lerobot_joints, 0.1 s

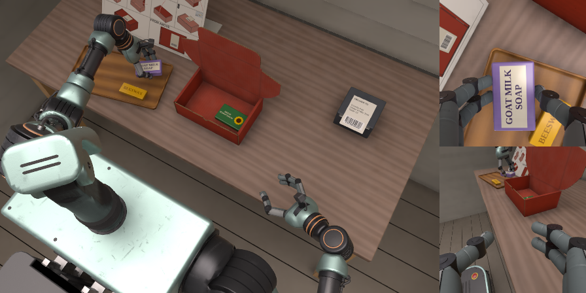R joints -24 37 115 99 -56 11, 376 -163 921, 32 87 -38, 94 -35 0, 49, tips 0 -34 145, 12 33 147, -12 33 147. L joints 24 31 69 43 -87 20, 569 417 845, 20 -23 -95, -86 -50 -6, 50, tips 0 35 146, 12 -33 147, -12 -31 147. Torso joints 751. Base. Camera 15 -281 2030, 32 26 -91, 52 -85 -6
{"right_j1.pos": -24.4, "right_j2.pos": 37.0, "right_j3.pos": 115.1, "right_j4.pos": 99.2, "right_j5.pos": -56.0, "right_j6.pos": 10.6, "right_grip.pos": 39, "right_thumb_x.pos": 0.0, "right_thumb_y.pos": -33.8, "right_thumb_z.pos": 145.2, "right_index_x.pos": 11.5, "right_index_y.pos": 32.6, "right_index_z.pos": 146.6, "right_middle_x.pos": -11.5, "right_middle_y.pos": 32.9, "right_middle_z.pos": 146.6, "left_j1.pos": 24.4, "left_j2.pos": 30.5, "left_j3.pos": 69.4, "left_j4.pos": 43.1, "left_j5.pos": -87.0, "left_j6.pos": 19.7, "left_grip.pos": 40, "left_thumb_x.pos": 0.0, "left_thumb_y.pos": 34.9, "left_thumb_z.pos": 145.6, "left_index_x.pos": 11.5, "left_index_y.pos": -33.3, "left_index_z.pos": 146.5, "left_middle_x.pos": -11.5, "left_middle_y.pos": -31.3, "left_middle_z.pos": 146.5, "t1.pos": 750.7, "forward.pos": 0.0, "left.pos": 0.0, "turn_left.pos": 0.0}

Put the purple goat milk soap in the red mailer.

{"right_j1.pos": -24.3, "right_j2.pos": 37.0, "right_j3.pos": 115.1, "right_j4.pos": 99.2, "right_j5.pos": -56.0, "right_j6.pos": 10.7, "right_grip.pos": 39, "right_thumb_x.pos": 0.0, "right_thumb_y.pos": -34.1, "right_thumb_z.pos": 145.2, "right_index_x.pos": 11.5, "right_index_y.pos": 33.0, "right_index_z.pos": 146.6, "right_middle_x.pos": -11.5, "right_middle_y.pos": 32.7, "right_middle_z.pos": 146.7, "left_j1.pos": 24.7, "left_j2.pos": 31.9, "left_j3.pos": 72.7, "left_j4.pos": 44.4, "left_j5.pos": -90.1, "left_j6.pos": 21.8, "left_grip.pos": 28, "left_thumb_x.pos": 0.0, "left_thumb_y.pos": 25.9, "left_thumb_z.pos": 144.3, "left_index_x.pos": 11.5, "left_index_y.pos": -26.0, "left_index_z.pos": 145.5, "left_middle_x.pos": -11.5, "left_middle_y.pos": -24.9, "left_middle_z.pos": 145.3, "t1.pos": 750.6, "forward.pos": 0.0, "left.pos": 0.1, "turn_left.pos": 0.0}
